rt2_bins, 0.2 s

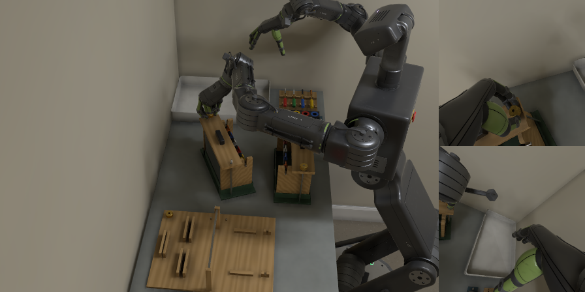R 470 -249 329, 0 0 -100, 100 1 0, 96, tips 15 -12 123, 21 106 124, 4 106 125, -13 107 122, -28 104 102. L 589 -6 176, 2 2 -100, -75 -66 -2, 17, tips 15 -29 124, 24 -61 125, 6 -61 125, -10 -43 56, -22 -42 51. Base. Camera -61 1376 1390, 30 -68 -67, -92 -40 -1

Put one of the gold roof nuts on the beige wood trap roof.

0 128 128 128 128 128 128 0 128 128 128 128 128 128 128 128 128 128 128 128 128 128 128 128 128 128 127 129 56 250 128 128 128 128 128 128 128 128 128 128 128 128 128 128 128 128 128 128
